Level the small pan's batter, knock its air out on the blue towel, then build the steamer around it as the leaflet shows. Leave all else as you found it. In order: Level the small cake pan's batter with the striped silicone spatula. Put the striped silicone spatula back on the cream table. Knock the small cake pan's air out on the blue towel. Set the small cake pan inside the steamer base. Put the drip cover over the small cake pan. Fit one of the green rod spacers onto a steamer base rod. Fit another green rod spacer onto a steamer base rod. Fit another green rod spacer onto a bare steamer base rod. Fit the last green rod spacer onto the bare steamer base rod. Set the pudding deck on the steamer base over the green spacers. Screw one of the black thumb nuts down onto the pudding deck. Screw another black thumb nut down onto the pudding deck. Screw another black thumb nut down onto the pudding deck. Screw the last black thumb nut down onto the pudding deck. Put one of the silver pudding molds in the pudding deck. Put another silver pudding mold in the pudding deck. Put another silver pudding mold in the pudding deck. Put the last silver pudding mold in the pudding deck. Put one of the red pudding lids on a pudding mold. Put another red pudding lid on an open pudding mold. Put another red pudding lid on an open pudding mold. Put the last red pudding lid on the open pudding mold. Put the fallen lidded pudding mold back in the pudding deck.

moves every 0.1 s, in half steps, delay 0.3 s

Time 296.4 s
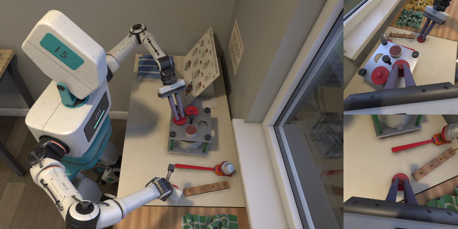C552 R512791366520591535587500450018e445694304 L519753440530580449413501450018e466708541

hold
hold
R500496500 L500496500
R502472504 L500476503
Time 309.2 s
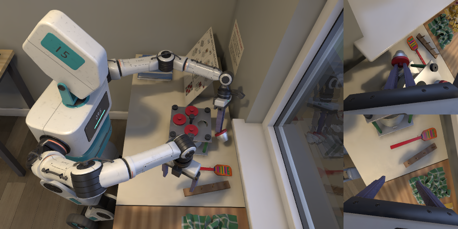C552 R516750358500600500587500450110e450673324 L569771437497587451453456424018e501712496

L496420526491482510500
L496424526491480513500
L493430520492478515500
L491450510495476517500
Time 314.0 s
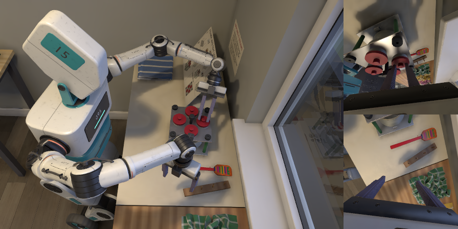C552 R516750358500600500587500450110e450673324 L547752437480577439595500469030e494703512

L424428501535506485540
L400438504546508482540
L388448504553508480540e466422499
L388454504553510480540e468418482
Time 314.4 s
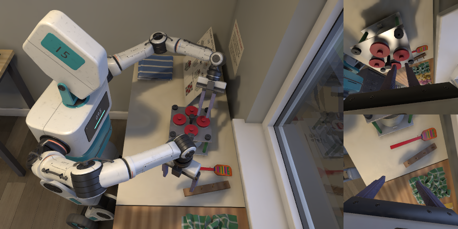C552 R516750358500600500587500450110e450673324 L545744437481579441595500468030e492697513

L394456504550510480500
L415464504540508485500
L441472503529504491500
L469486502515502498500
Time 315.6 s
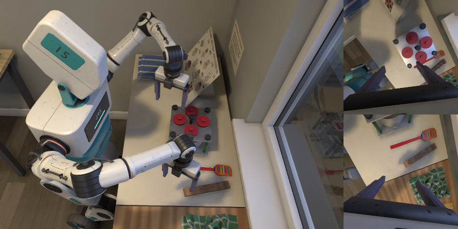C552 R516750358500600500587500450110e450673324 L507723439500600500591500458110e481671507

hold
hold
hold
hold
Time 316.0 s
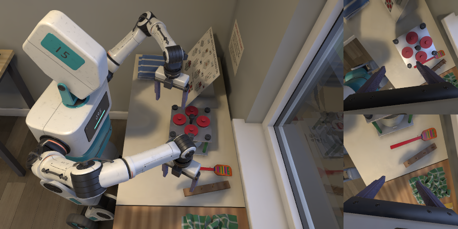C552 R516750358500600500587500450110e450673324 L507724438500600500591500458110e481671507

hold
hold
hold
hold
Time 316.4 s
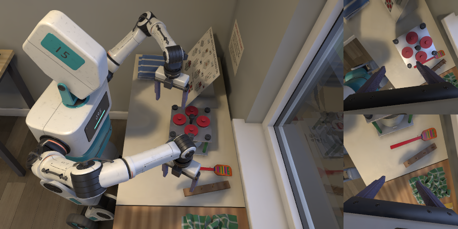C552 R516750358500600500587500450110e450673324 L507724438500600500591500458110e481671507

hold
hold
hold
hold
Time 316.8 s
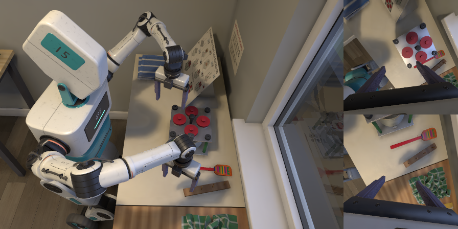C552 R516750358500600500587500450110e450673324 L507724438500600500591500458110e481671507

done
